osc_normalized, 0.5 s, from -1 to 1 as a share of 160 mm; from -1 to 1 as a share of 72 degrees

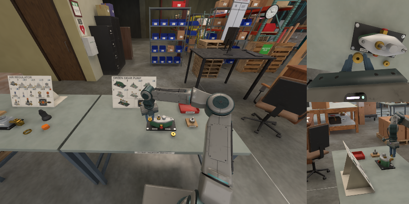R 515 235 112, 2 -2 -100, 38 -92 3, 30. Camera 10 159 649, 80 8 -60, 10 -99 0

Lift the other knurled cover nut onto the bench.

[-0.307, 0.026, -0.463, 0.005, -0.003, 0.007, 0.59]
